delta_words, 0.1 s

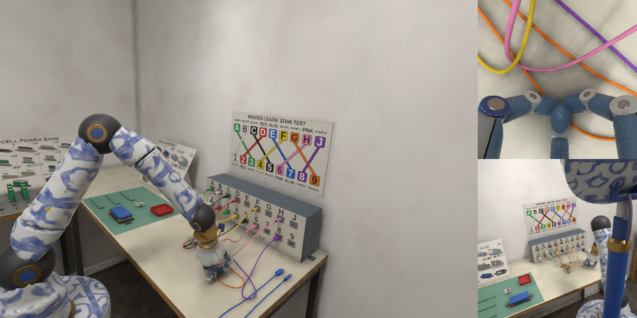R -44 556 698, 15 94 32, 67 14 -73, 2, tips 0 -9 135, 11 8 136, 5 0 127. Base. Camera 561, 1 24 97, 100 -6 0

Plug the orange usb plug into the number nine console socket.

R right 1 down 1 near 6 tipaway 0 close 2t500512492i487491488m501496499 B500500500
